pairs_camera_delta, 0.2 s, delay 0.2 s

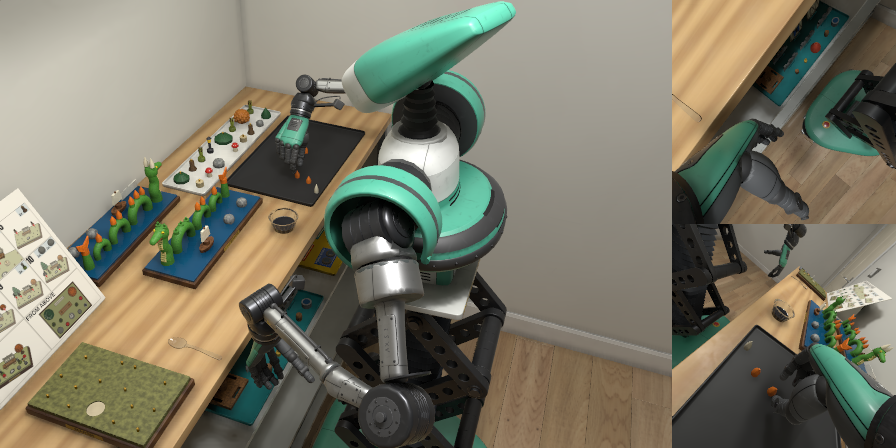R -110 -162 1814, -3 82 57, -37 52 -77, 14, tips 15 26 124, 15 67 126, 6 44 74, -10 40 66, -21 39 59. L -88 312 1321, 53 81 25, 61 -16 -78, 96, tips 15 12 123, 21 -106 124, 4 -106 125, -13 -107 122, -28 -104 102. Base. Camera 1035, 1 -79 -62

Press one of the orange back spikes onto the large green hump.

R: position x=-1 y=+15 z=+13 rotation rx=+0.4 ry=+0.2 rz=-0.3 grip=+1 thumb thumb_x=+0 thumb_y=+0 thumb_z=+0 index index_x=-1 index_y=+0 index_z=+0 middle middle_x=+0 middle_y=+0 middle_z=-1 ring ring_x=+0 ring_y=+0 ring_z=+0 little little_x=+0 little_y=+0 little_z=-1 | L: position x=+0 y=+0 z=+0 | base forward=+0 left=+0 turn_left=+0.0
